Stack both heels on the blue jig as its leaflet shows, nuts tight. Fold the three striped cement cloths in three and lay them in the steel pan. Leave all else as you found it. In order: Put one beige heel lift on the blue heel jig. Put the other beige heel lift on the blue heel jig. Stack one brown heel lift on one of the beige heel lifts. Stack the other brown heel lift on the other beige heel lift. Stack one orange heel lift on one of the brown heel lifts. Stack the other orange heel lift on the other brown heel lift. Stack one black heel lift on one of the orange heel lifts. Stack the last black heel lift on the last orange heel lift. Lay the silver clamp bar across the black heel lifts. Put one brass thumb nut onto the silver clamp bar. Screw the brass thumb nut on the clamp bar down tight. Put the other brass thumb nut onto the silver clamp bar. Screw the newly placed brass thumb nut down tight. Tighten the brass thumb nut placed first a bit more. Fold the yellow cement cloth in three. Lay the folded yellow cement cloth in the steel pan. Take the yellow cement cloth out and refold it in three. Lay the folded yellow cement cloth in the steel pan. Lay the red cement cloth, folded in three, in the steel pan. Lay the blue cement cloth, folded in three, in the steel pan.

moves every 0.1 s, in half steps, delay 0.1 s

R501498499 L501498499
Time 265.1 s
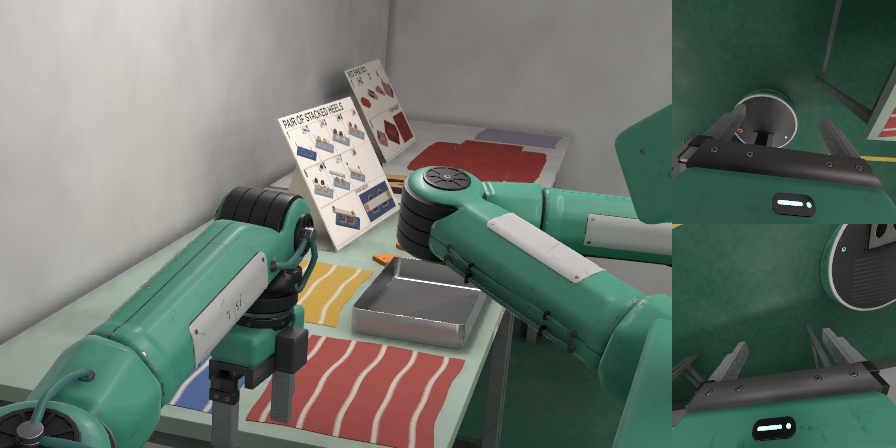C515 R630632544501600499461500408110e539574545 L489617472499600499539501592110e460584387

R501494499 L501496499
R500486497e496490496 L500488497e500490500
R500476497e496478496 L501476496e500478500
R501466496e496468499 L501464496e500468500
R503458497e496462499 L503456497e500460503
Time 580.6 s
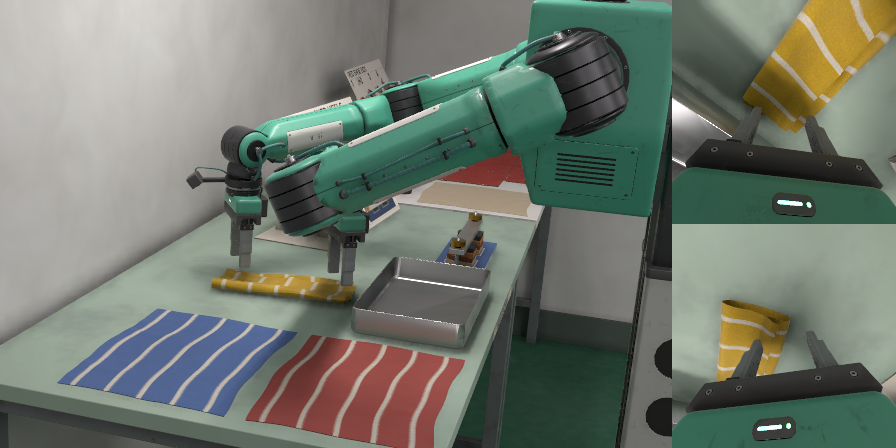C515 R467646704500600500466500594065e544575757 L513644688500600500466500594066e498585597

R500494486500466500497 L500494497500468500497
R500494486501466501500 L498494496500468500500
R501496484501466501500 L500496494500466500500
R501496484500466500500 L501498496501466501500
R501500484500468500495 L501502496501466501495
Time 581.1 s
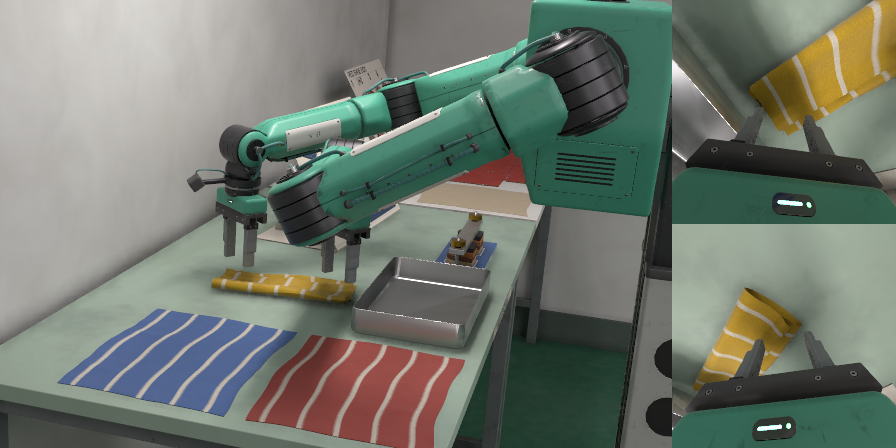C515 R467645701500600500436500577059e542573755 L513643687500600500436500577060e500588595

R501500484500466500500 L500502494500466500500
R501502484500466500500 L500502494500466500500
R500500486500466500500 L498502496500466500500
R500500486500466500496 L498502496500466500496
R500500486501466501500 L500500494500468500500
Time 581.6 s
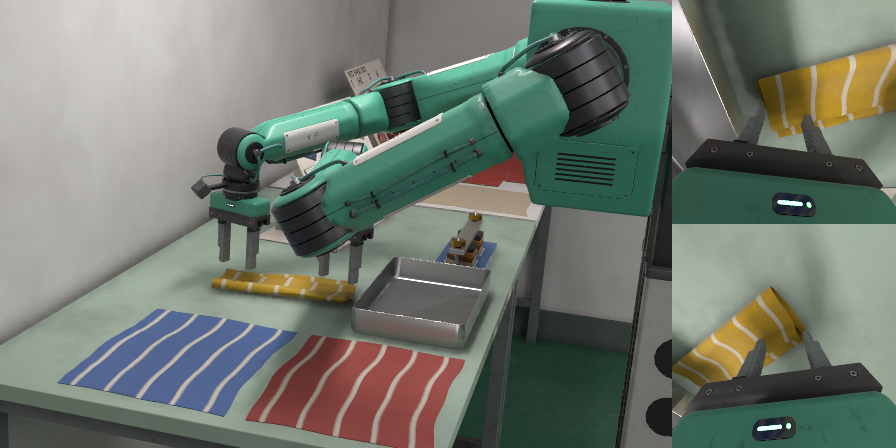C515 R467646697500600500417500555054e540573753 L513644687500600500417500555055e501591594

R501502484501466501500 L500502494500468500500e511518497
R501500484500466500500 L500502494500466500500
R500500486500468500496 L500502494500466500495
R500504489500470500500 L500504497499470501500
R500508489500474500500 L500508497499474501500
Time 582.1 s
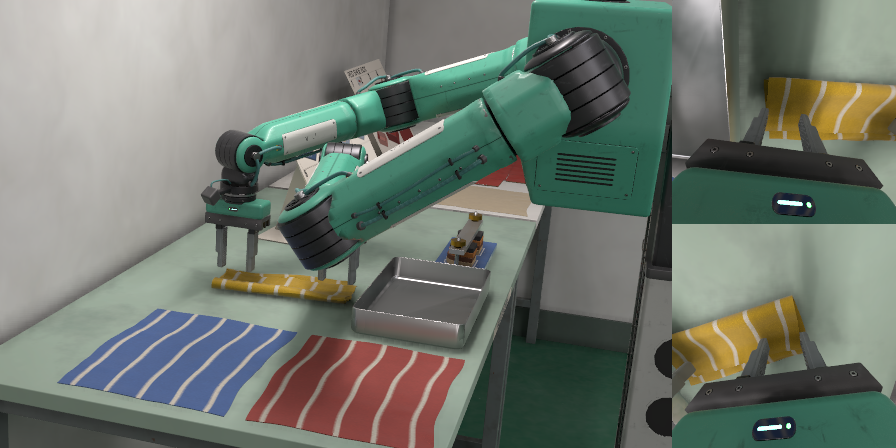C515 R466646694500600500404500527046e538572751 L512645686500600500404500527046e504595593

R503516491499484501500 L501516496500482500500
R503522494499492501500 L501522496
R501522499 L501522499
R501514499 L503516500501500501500
R503508500 L501508499
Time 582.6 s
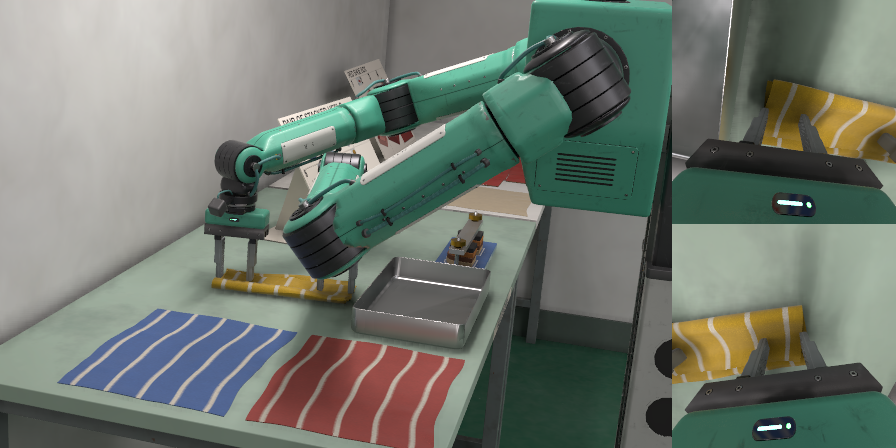C515 R466652692500600499401500513046e538574749 L512650685500600500401500514046e506598593

R501504499 L501504499
R501502499
hold
hold
hold
R504502498501500499494 L499502499500500500495
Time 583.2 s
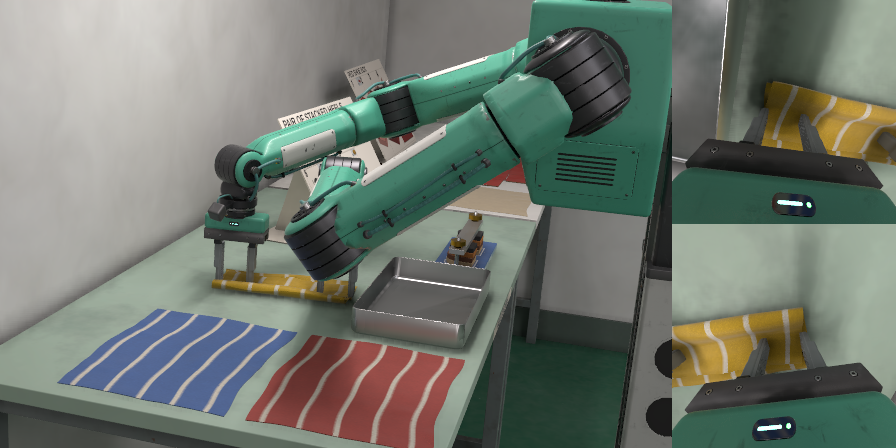C515 R466653692500600499401500513046e538575749 L512651685500600500401500514046e506598593

R507504498501500499490 L496502499500500500490
R507504498500500500490 L496502499
R507504498500500500492 L496502499500500500493
R508504500 L494502500
R510504498500500500494 L494502500499500501494
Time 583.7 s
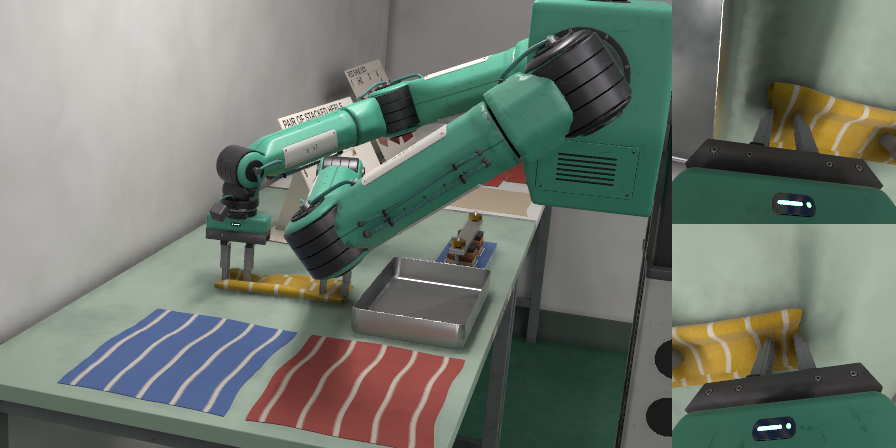C515 R467653692500600500401500513029e538575749 L511651685500600500401501514029e506598593

L494502500
R508504497501500499494 L496502499500500500494
R510504498 L496502499
R508504497499500499493 L496502499500500500493
R508504497 L494502500
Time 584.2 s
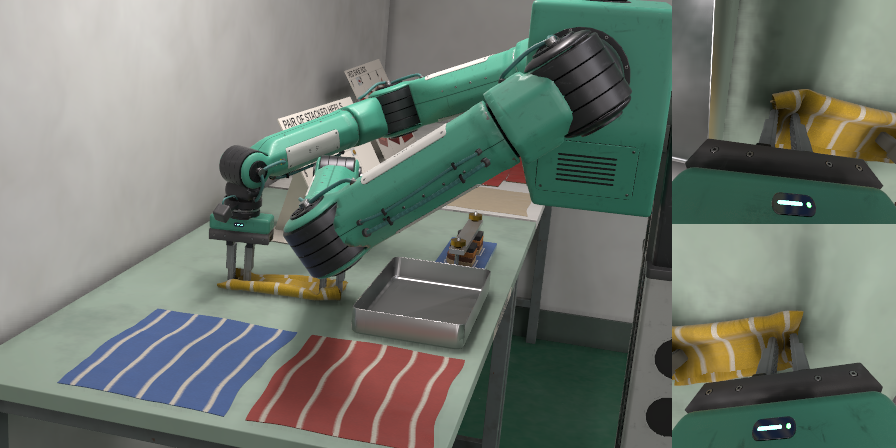C515 R469653692500600500401500513012e539575750 L509651686500600500401500514013e505597593

R507504498500500500496 L496502499501500501496
R508504500 L496502499
R508504500 L496502499500500500495
R510504498 L496502499
L496502499
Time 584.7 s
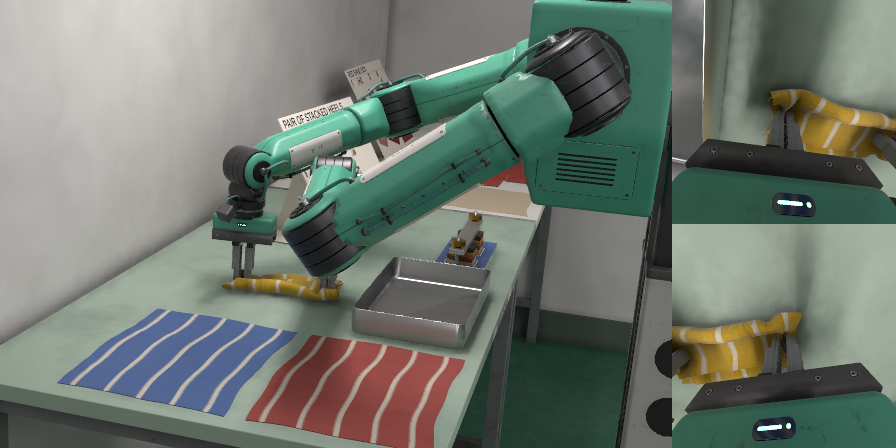C515 R470653692499600500401499513008e540575751 L508651686500600500401500514003e505597593

R507504498
hold
hold
R503504500
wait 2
L504500498500500500510
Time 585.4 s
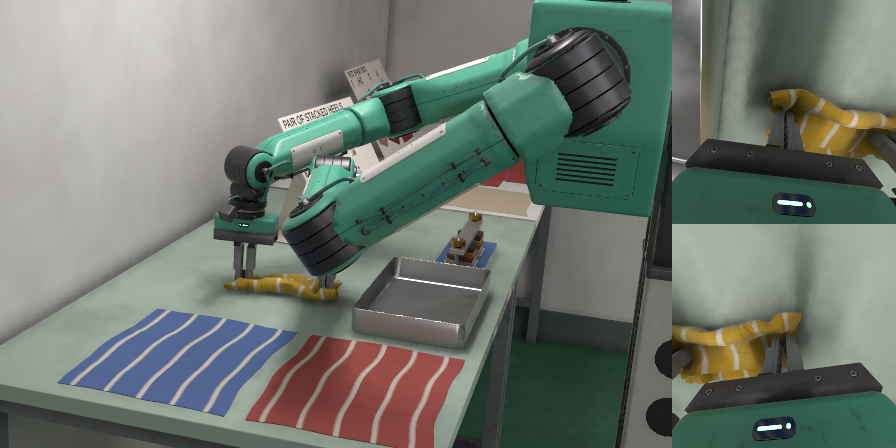C515 R470653691499600500401499513008e540575751 L507651686500600500401500514003e505597593

L508500497500500500521
L511500497
L511500497499500501511
L511500497
L513500498500500500512
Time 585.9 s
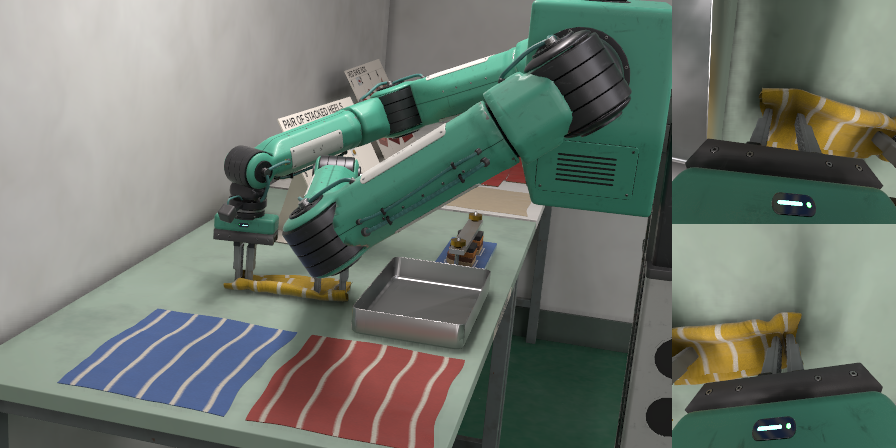C515 R470653691499600500401499513008e540575751 L510651685500600499401500514035e505597593

L513500498
L511500497
L507500498
hold
hold
hold
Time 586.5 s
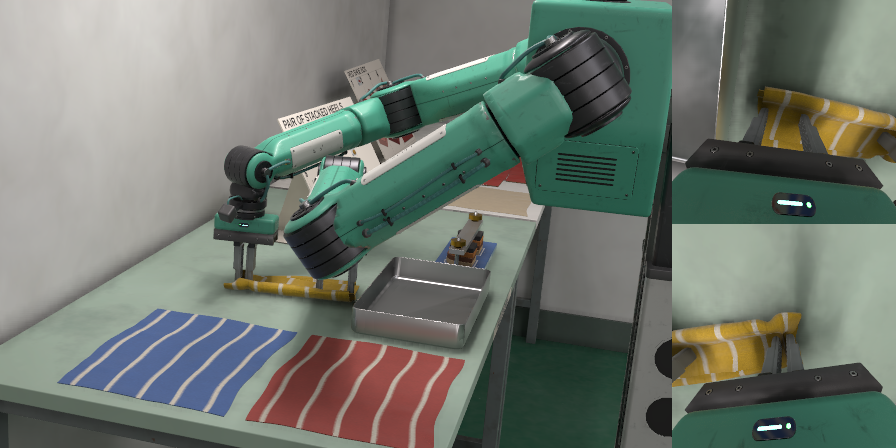C515 R470653691499600500401499513008e540575751 L511651685500600499401500514046e506598593

hold
L500502500500500500494
L499504499500500500490
L496502499
L496502499501500501492
L494502500
L496502499500500500494
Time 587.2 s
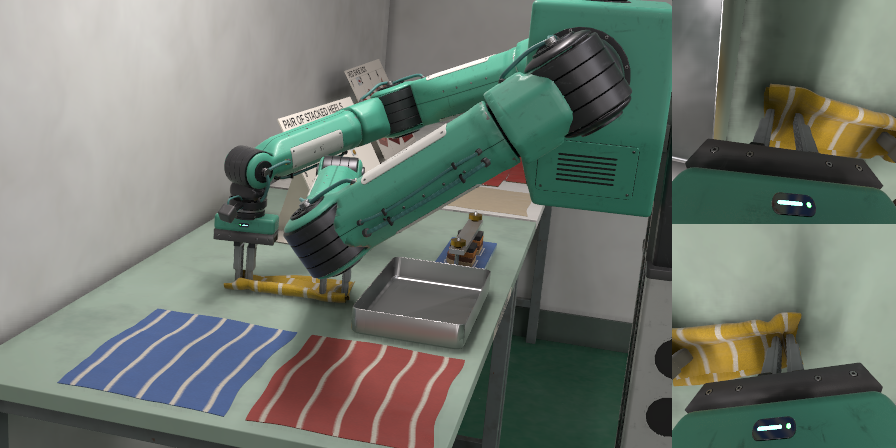C515 R470653691499600500401499513008e540575751 L511651686500600500401500514029e505597593

L496502499
L494502500501498501494
L493502499
L494502497499500501494
L494502497
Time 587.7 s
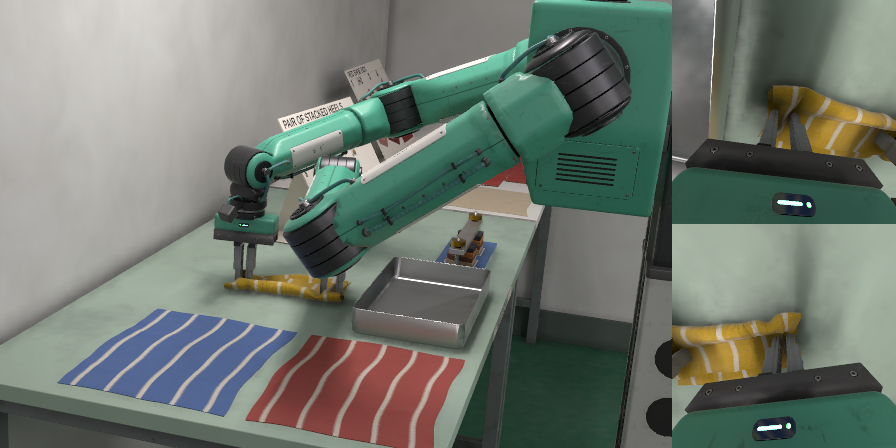C515 R470653691499600500401499513008e540575751 L510651686500600500401500513012e505597593

L494502500500500500496
L494502500
L494502500501500501495
L493502499
hold
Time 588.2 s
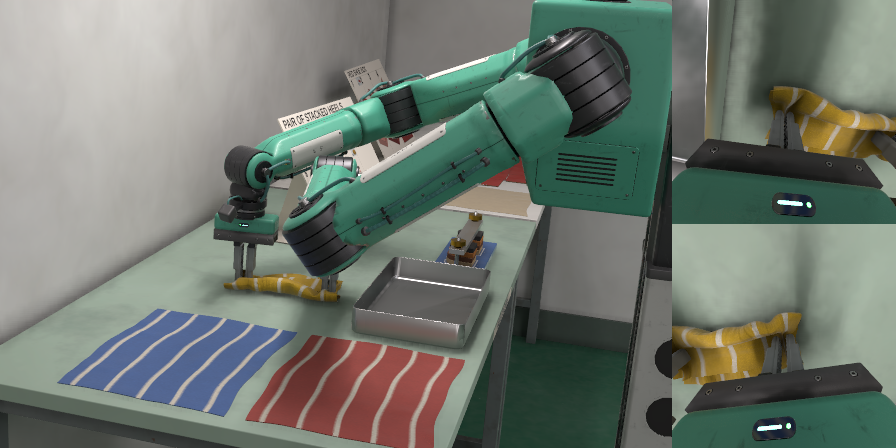C515 R470653691499600500401499513008e540575751 L508651686500600500401500514003e505597593

hold
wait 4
R503496500 L499496499
R501490499 L500490497
R499482499500500500495 L501482499e500500503
R500476497 L504476498
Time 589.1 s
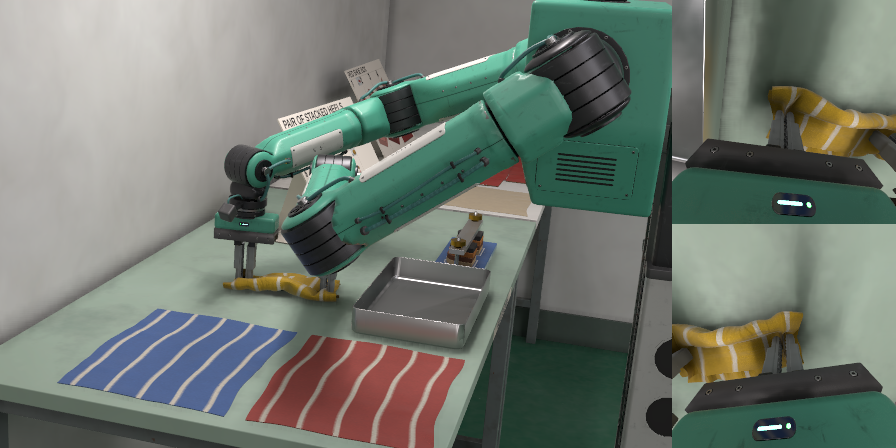C515 R470652692500600500401500513007e540574751 L508650686500600500401500514003e505596593

R501474499 L507476498
R499476499 L504476498
R499478499 L504478498
R499482499 L504482498
R499488499 L504490498
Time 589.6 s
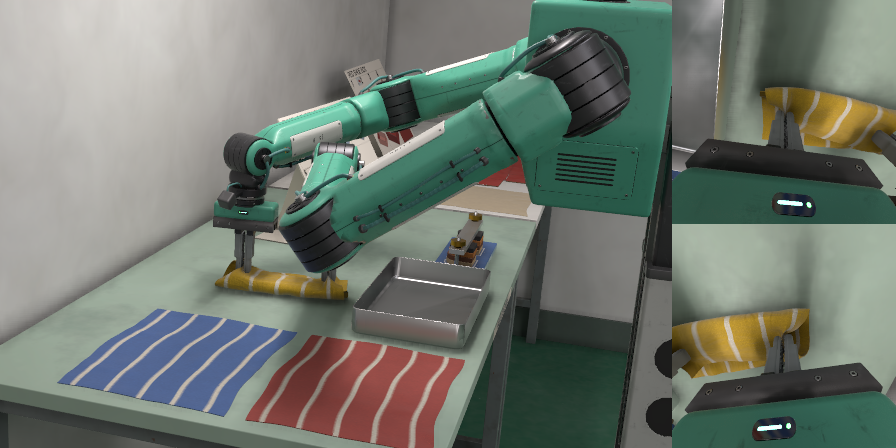C515 R470646691500600500401500513003e539572752 L508644686500600500401500514003e504595593

hold
hold
hold
R500500500 L504500498
R501508499 L503508497
R501516499 L501518499
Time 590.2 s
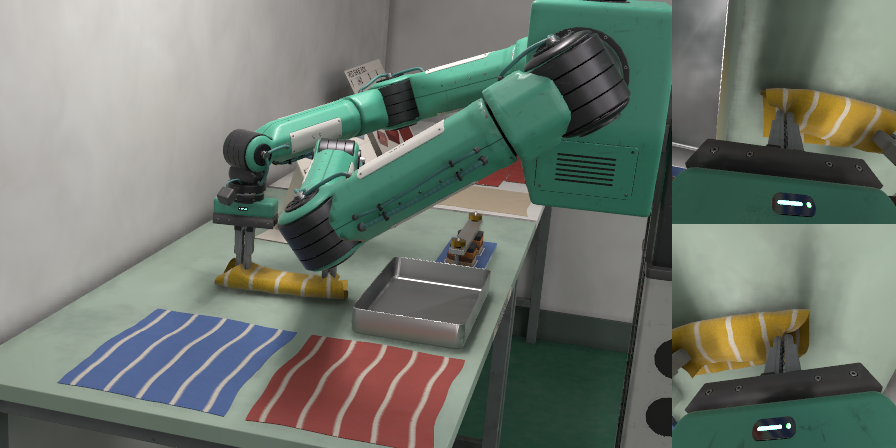C515 R470646692500600500401500513003e539572753 L508644686500600500401499514003e504595593

R503522497 L501524499
R504524498 L501524499
R503522500 L499520499
R501516499500500500510 L500516497500500500510
R501512499500500500505 L504512498500500500506
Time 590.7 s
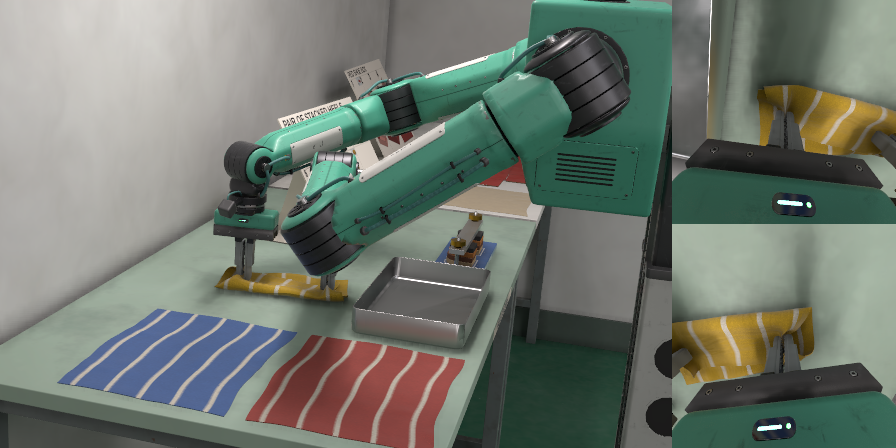C515 R470651691500600500401500513003e540574752 L508649686500600500401500514003e505596593

R497506500500500500507 L507506498500500500514
R494502500 L508500497
R493500499500500500511 L510500498500500500515
R493498499 L510500498
R492498500500500500511 L511498497500500500511
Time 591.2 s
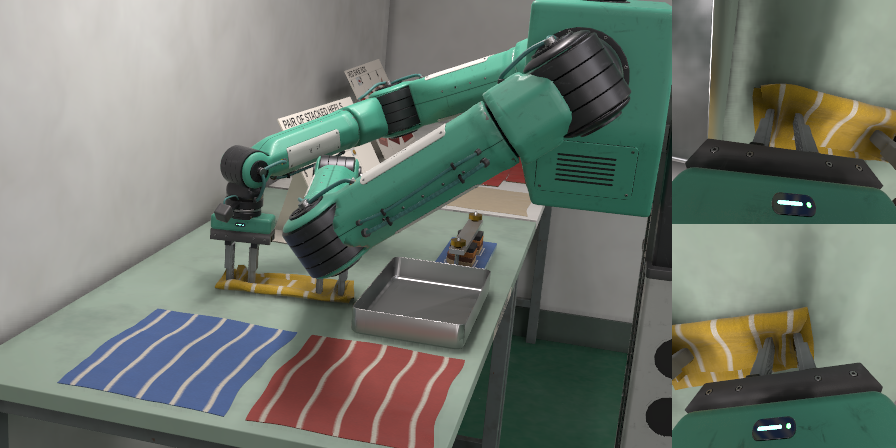C515 R468653692500600500401500513029e539575750 L510651686500600500401500514029e505597593

R492498500 L511498497
R493498499500500500506 L511498497500500500506
R494498500 L510498498
R496496502 L507496498
R497482500 L506484497
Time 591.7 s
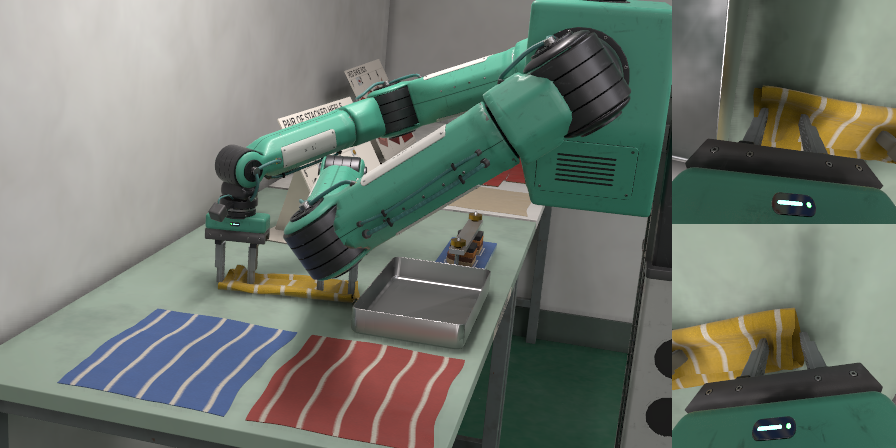C515 R466653692500600500401500513046e538575749 L512651685500600500401500514046e506598593

R499470499501500501504 L504472498500500500504
R499464499 L504464498
R499466499 L506466500
R499476499 L504478498
R501490499
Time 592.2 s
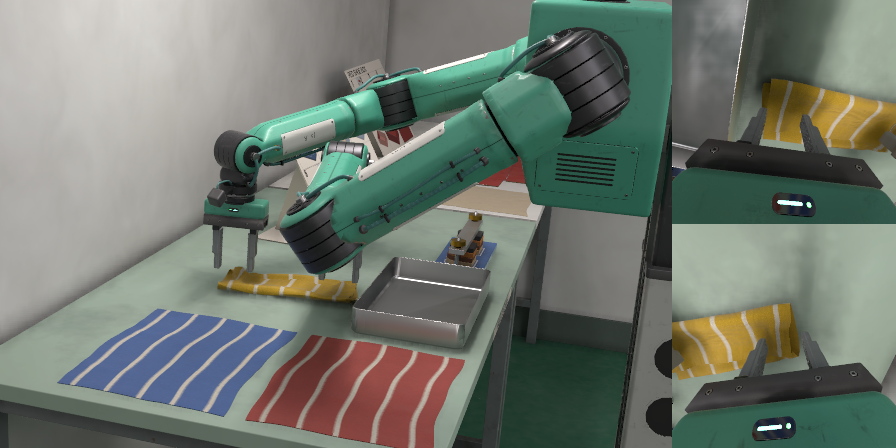C515 R465645692500600500401500513050e537571750 L513643685500600500401500514050e504595593

hold
hold
R501498499500494500500 L501498499500506500500
R503498500500486500500 L501498501500514500500
R503498503500476500500 L502500504500522500500
R503500506499468501500 L504500507500528500500e499496510
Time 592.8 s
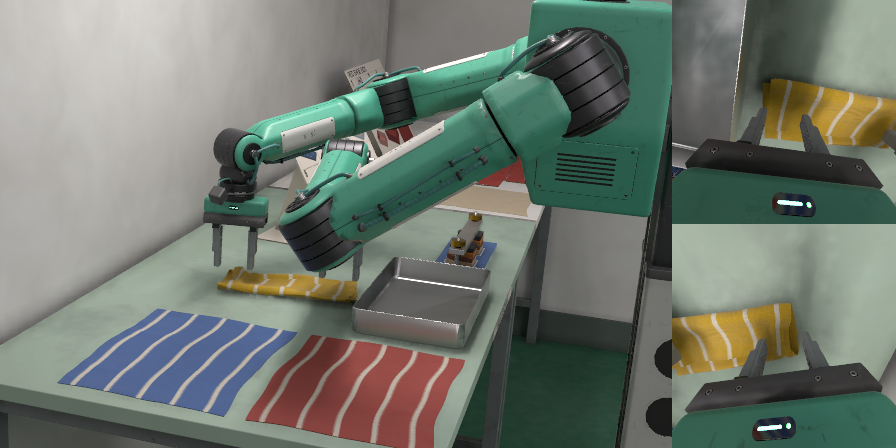C515 R466645692500600500400500508050e537571750 L513643685500600500402500518050e504595594

R503500506499466501500 L504498507500530500500
R503498506501466501500 L504498507500530500503
R503498506501466501500 L503498506500532500500
R504498504500466500503 L503500506500532500500
R504498504499466501500 L503500506500530500500
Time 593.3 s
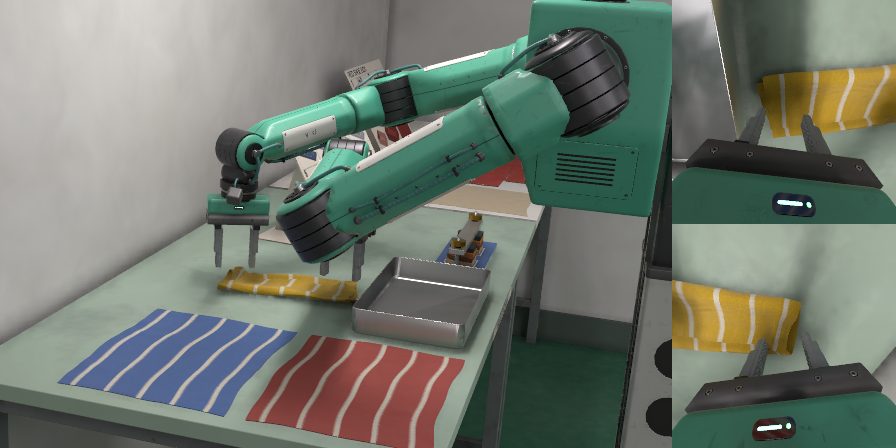C515 R466645694499600500403499477050e538569752 L514644688500600499411501545053e502592596

R503498503499466501500 L503498506500530500500
R504500504500466500500 L503498506500532500500
R503500503500466500500 L503498506500532500500
R503498503501466501500 L503500506500530500500
R504498504501466501500 L504500507500530500500
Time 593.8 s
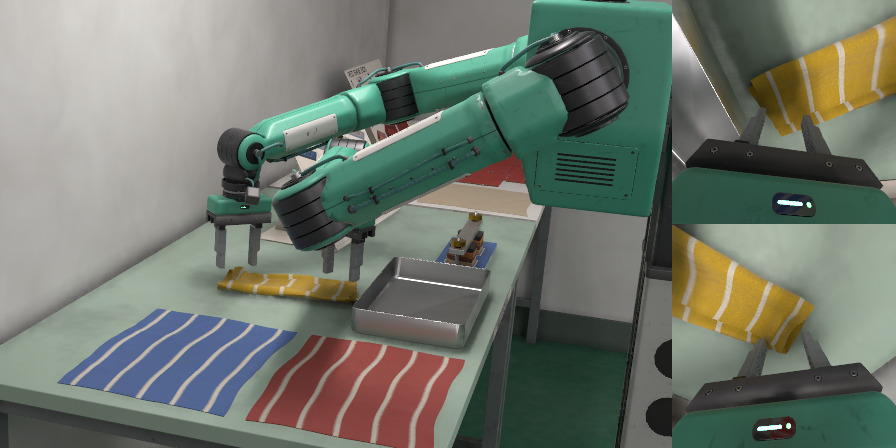C515 R466646695499600499415499448053e538568753 L514644689500600499427501569053e501589598

R504498504499466501500 L504498507500532500500
R503498506499466501500 L503498506499532499500
R502498504501466501500 L503498506499530499500
R502498504501466501500 L503498506500530500500
R503498503500466500500 L503498506500532500500
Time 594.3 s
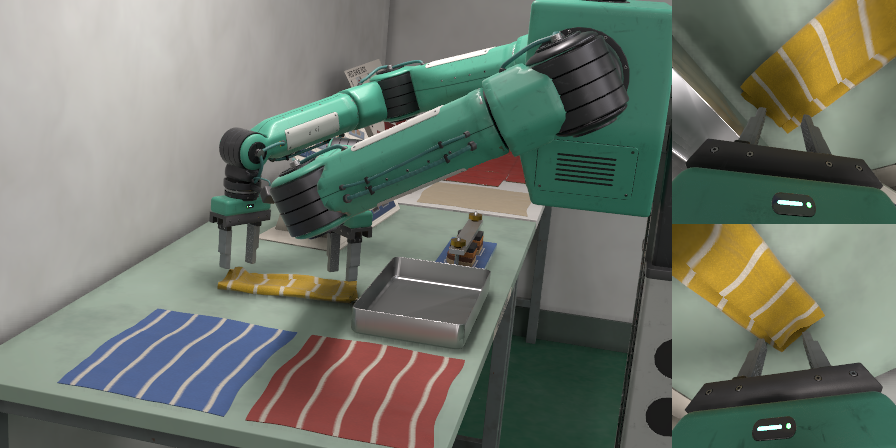C515 R467646697499600498438498422053e539567755 L515644692500600498452502588053e499585602

R504498504500466500500 L504500504500532500500
R504498504500466500500 L503500506500530500500e502498507
R504500504500466500500 L503498506500530500500
R504500504500466503500 L503498506500530500500
R503500503500466503500 L503500506500530500500
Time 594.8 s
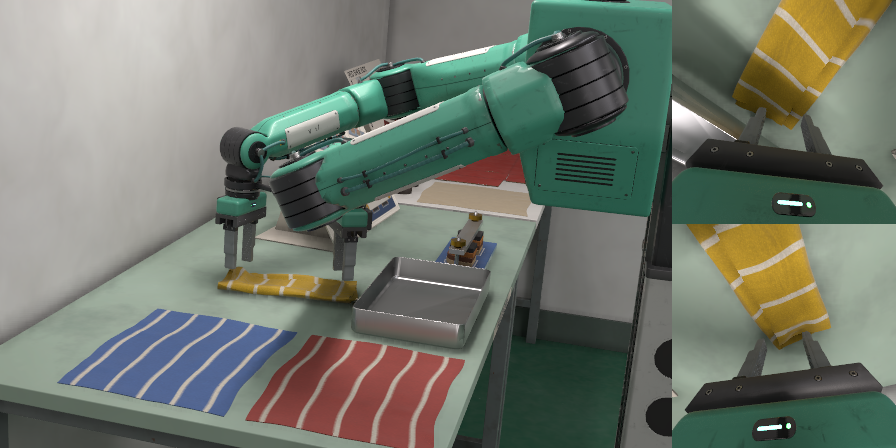C515 R468646699500600498466498406053e539566756 L515644694500600497480503598053e499583604

R503502503500470500500 L503504506500528500500
R503508503500476500500 L503510503500522500500
R501520501500486500500 L503520500500512500500
R503528500 L503526500500506500500
R503524497 L501524499
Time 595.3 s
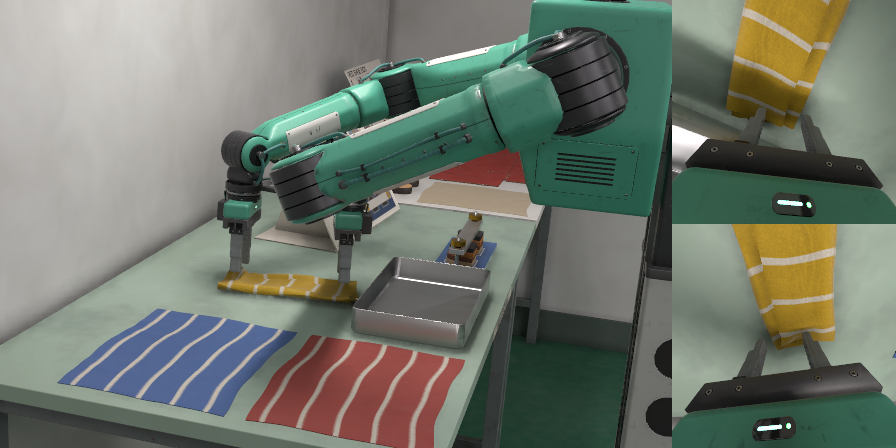C515 R468650700500600497487497401053e540568756 L515648695499600497499503600053e499583606

R501516499 L500516497
R501510499 L501510496
L501504499
R501500499 L501500499
hold
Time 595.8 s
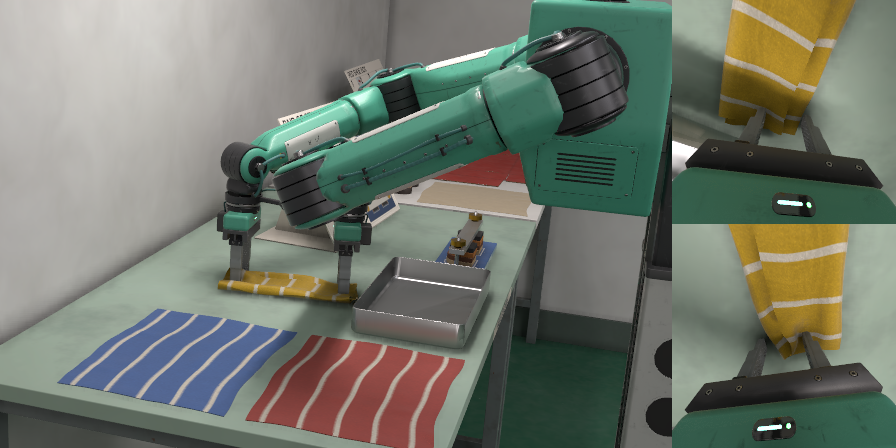C515 R468653700500600497487497401053e540569755 L515651695499600497500503600053e500584606

hold
R501500496501500501494 L501500496501500499495
R501502493501500501487 L501502493501500499490
R500502492 L501500493
R500502492500500500494 L501500493500500500490
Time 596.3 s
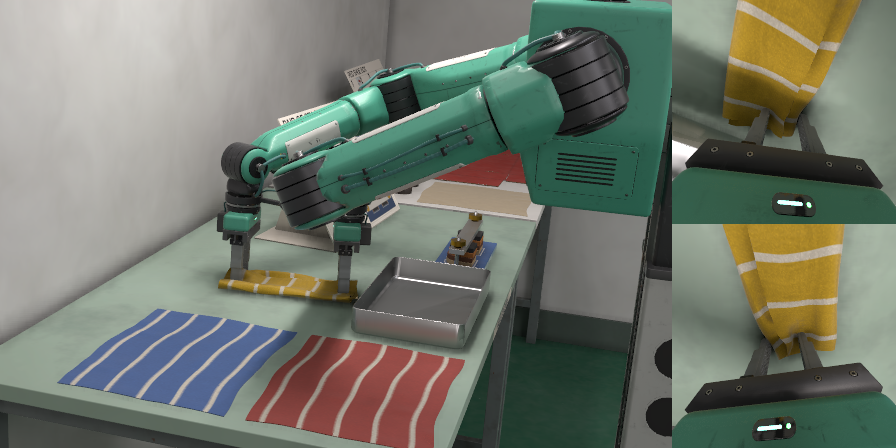C515 R468653699499600497487497401040e539569754 L516651694500600497500503600043e500584605

R500502492 L501502490
R501502493501500499493 L501502490501500501494
R503502491 L501502490
R501502493500500500493 L500502492500498500494
R500502492 L500502492
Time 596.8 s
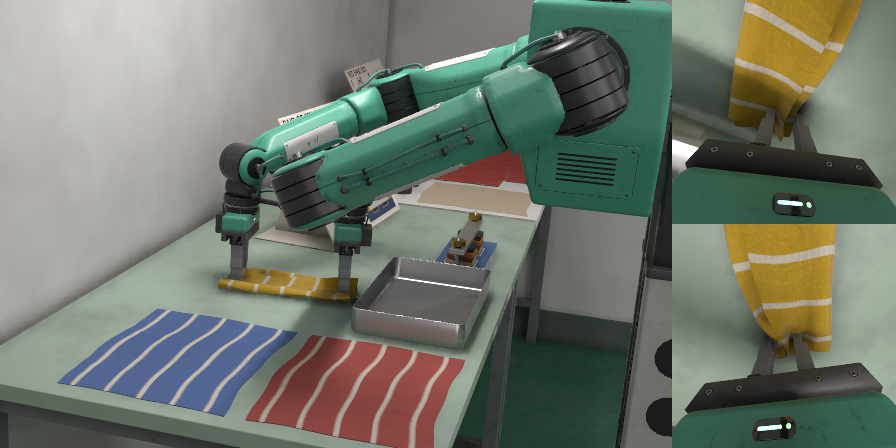C515 R467653697500600497487497401020e539569753 L516651692500600497500503600021e499584603

R501502493500500500493 L500502492500500500493
R501502490 L501502490
R501502490503500500495 L501502490500500500494
R501502490 L501502490
R501504493500500500495 L501502490500500500494
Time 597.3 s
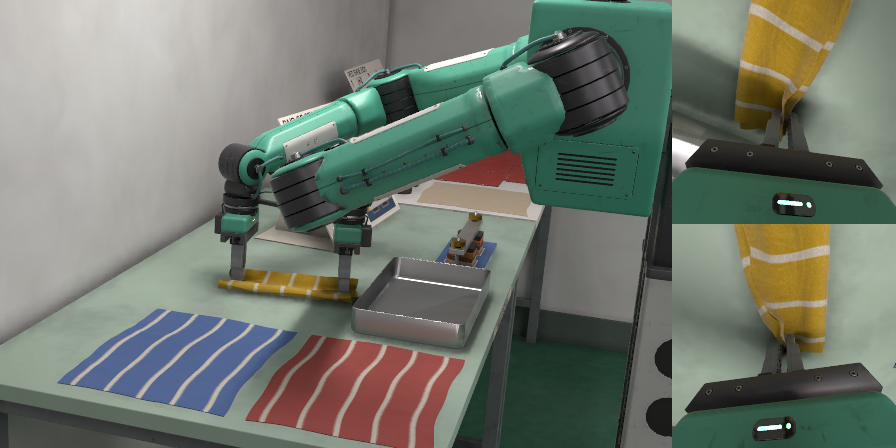C515 R467653695500600498487498401008e538569752 L515651691500600497500503600012e499584602

R501504493 L503502491500500500494
R501502493 L501502493500500500495
L501502493500500500495
R500504497
hold
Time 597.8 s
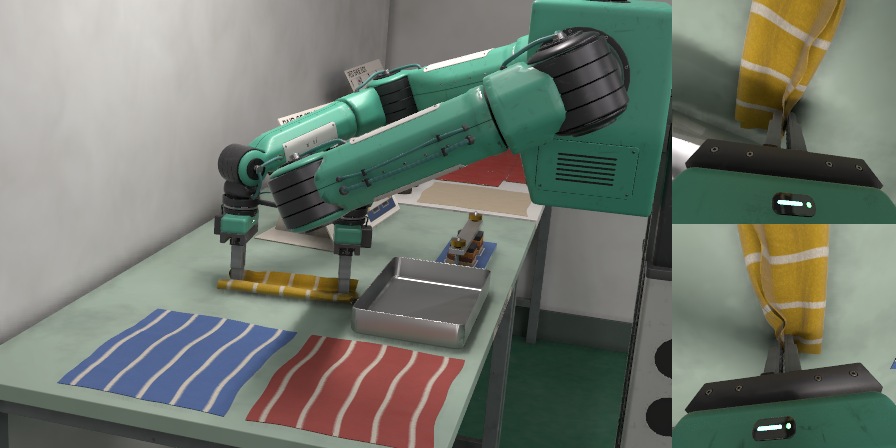C515 R467653694500600497487497401004e537569752 L516651690500600497500503600008e499584601

hold
hold
R501492496 L500490494
R501478493503500500500 L500478492503498500500
R501466490 L500468492
R501460487503500500500 L503460491503500500500
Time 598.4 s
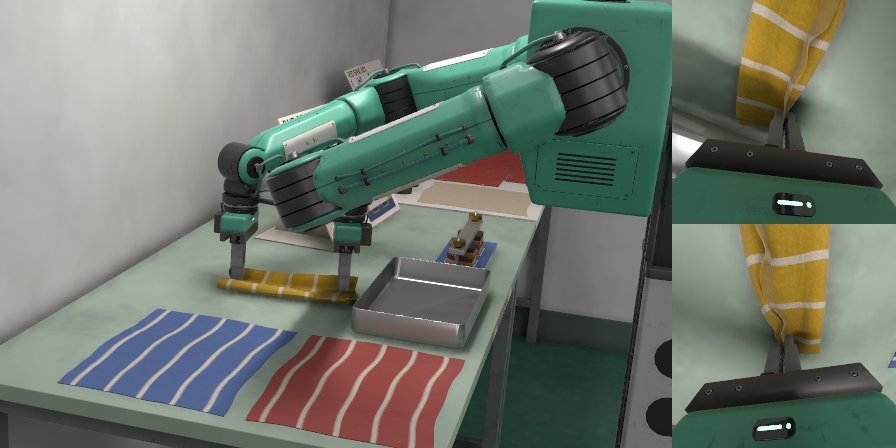C515 R467651694500600498487498401004e537568752 L515649689500600498499502600005e498583600

R501454490503500500500 L501456490
R501452487 L501452487501500499500
R501448487 L500448489e491486486
R501448487 L500450489
R500452489 L501454490
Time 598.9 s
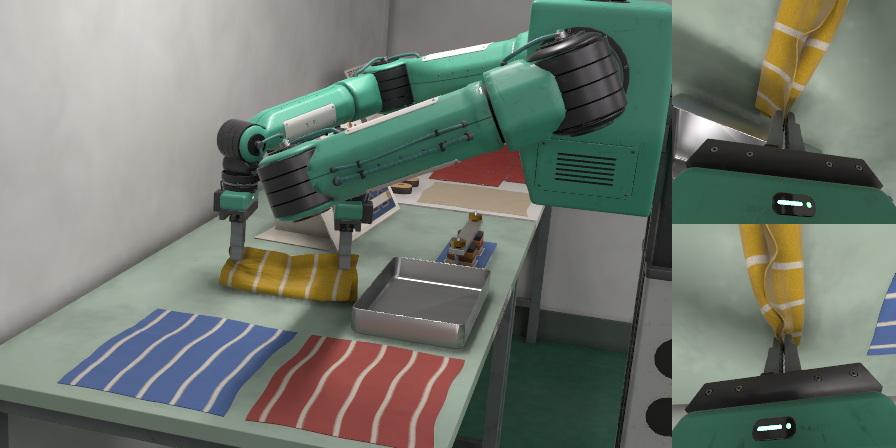C515 R467640691500600500487500401004e535562752 L515637687500600500499500600005e495579596

R498460490 L501460490
R501476493 L501476493
hold
hold
hold
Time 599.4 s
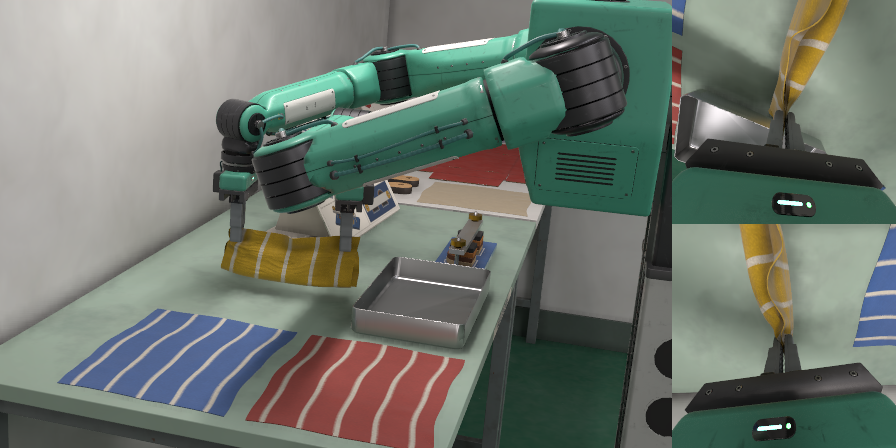C515 R467632689500600500487500401004e534559752 L515630685500600499499501600005e493575595

hold
hold
hold
hold
hold
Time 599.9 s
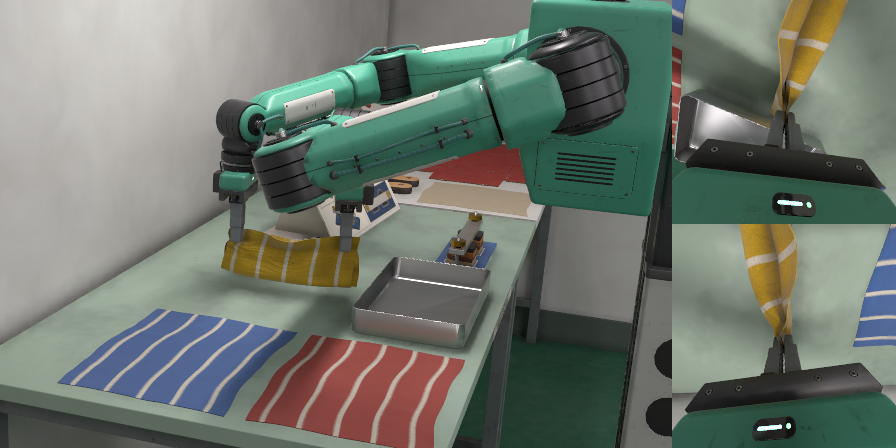C515 R467632689500600500487500401004e534559752 L515630685500600499499501600005e493575595

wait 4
R506492503500506500500 L505492494501506501500
R511484505500512500500 L508484488501512501500
R519474509500518500500 L511474480500518500500
R523468514500522500500 L515468476499524499500
R529468516501528499500 L516468471500528500500
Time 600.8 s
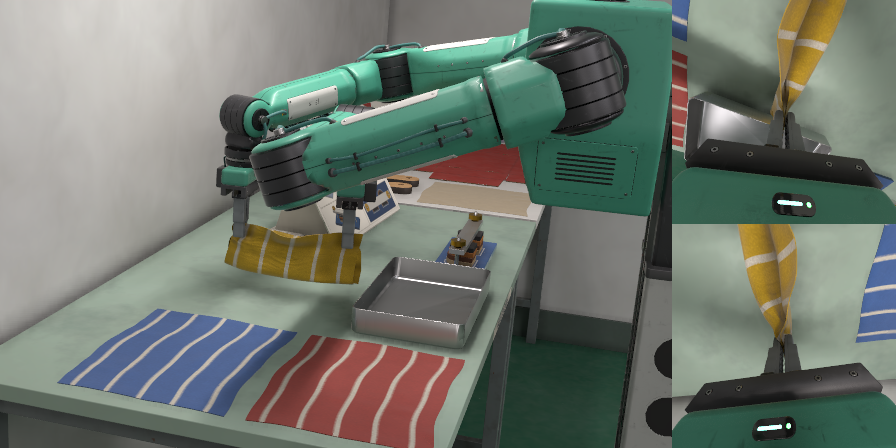C515 R469628691500600500477500403004e537557756 L516626682500600500510500600005e491572592

R534472516501530499500 L518472470500530500500
R537476516500532500500 L517476467500530500500
R540480516500532500500 L519482466500532500500
R544482517499532499500 L520484467500534500500
R546484516499534499500 L519486468499534499500
